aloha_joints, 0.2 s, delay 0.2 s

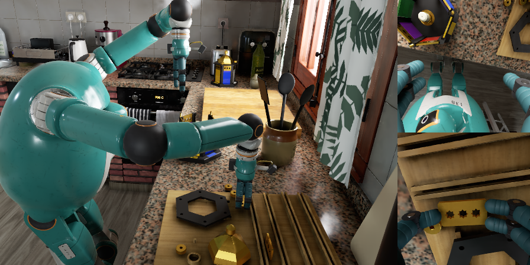R joints 87 69 -73 84 -85 83 -42, 541 -317 28, 1 2 -100, -25 -97 -2, 49, tips 0 -34 133, 12 31 132, -12 32 132. L joints 129 43 -70 92 -58 94 -7, 380 -32 296, 0 -13 -99, 1 -99 13, 99, tips 0 59 146, 12 -57 147, -12 -57 147. Torso joints 465. Base. Camera 303 -1083 580, 12 91 -40, 99 -12 3
[2.250, 0.743, -1.227, 1.602, -1.019, 1.637, -0.119, 0.78, 0.000, 0.059, 0.146, 0.012, -0.057, 0.147, -0.012, -0.057, 0.147, 1.515, 1.200, -1.272, 1.461, -1.490, 1.451, -0.729, 0.39, 0.000, -0.034, 0.133, 0.012, 0.031, 0.132, -0.012, 0.032, 0.132, 0.465, 0.000, 0.000, 0.000]

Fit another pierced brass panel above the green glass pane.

[2.057, 0.672, -1.208, 1.452, -1.143, 1.379, -0.274, 0.58, 0.000, 0.049, 0.146, 0.012, -0.039, 0.147, -0.012, -0.039, 0.147, 1.516, 1.228, -1.206, 1.482, -1.362, 1.444, -0.535, 0.27, 0.000, -0.027, 0.130, 0.012, 0.025, 0.130, -0.012, 0.028, 0.131, 0.465, 0.000, 0.000, 0.000]
